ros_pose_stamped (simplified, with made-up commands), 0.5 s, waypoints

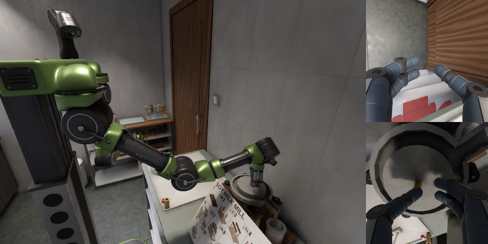R 723 -307 238, 2 1 -100, -44 -90 -2, 17, tips 0 -15 143, 12 19 147, -12 19 147. L 354 579 72, 48 36 -80, 87 -9 48, 22, tips 0 20 145, 12 -19 146, -12 -18 147. Base. Camera 152 -795 805, 36 86 -36, 92 -39 -1
right_pose: {position: {x: 0.7233, y: -0.3066, z: 0.2376}, orientation: {x: -0.974, y: 0.227, z: -0.010, w: 0.010}}
right_gripper: {position: 0.0175}
right_thumb: {thumb_x: 0.0000, thumb_y: -0.0155, thumb_z: 0.1429}
right_index: {index_x: 0.0115, index_y: 0.0192, index_z: 0.1469}
right_middle: {middle_x: -0.0115, middle_y: 0.0190, middle_z: 0.1469}
left_pose: {position: {x: 0.3537, y: 0.5790, z: 0.0717}, orientation: {x: 0.670, y: 0.673, z: 0.312, w: 0.048}}
left_gripper: {position: 0.0220}
left_thumb: {thumb_x: 0.0000, thumb_y: 0.0203, thumb_z: 0.1449}
left_index: {index_x: 0.0115, index_y: -0.0192, index_z: 0.1462}
left_middle: {middle_x: -0.0115, middle_y: -0.0185, middle_z: 0.1468}
base: {forward: 0.0000, left: 0.0000, turn_left: 0.000}

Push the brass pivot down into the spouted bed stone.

right_pose: {position: {x: 0.7228, y: -0.3094, z: 0.2426}, orientation: {x: -0.974, y: 0.228, z: 0.001, w: -0.001}}
right_gripper: {position: 0.0328}
right_thumb: {thumb_x: 0.0000, thumb_y: -0.0303, thumb_z: 0.1494}
right_index: {index_x: 0.0115, index_y: 0.0193, index_z: 0.1469}
right_middle: {middle_x: -0.0115, middle_y: 0.0189, middle_z: 0.1470}
left_pose: {position: {x: 0.3572, y: 0.5771, z: 0.0721}, orientation: {x: 0.670, y: 0.672, z: 0.311, w: 0.046}}
left_gripper: {position: 0.0221}
left_thumb: {thumb_x: 0.0000, thumb_y: 0.0207, thumb_z: 0.1454}
left_index: {index_x: 0.0115, index_y: -0.0193, index_z: 0.1461}
left_middle: {middle_x: -0.0115, middle_y: -0.0180, middle_z: 0.1465}
base: {forward: 0.0000, left: -0.0001, turn_left: -0.001}
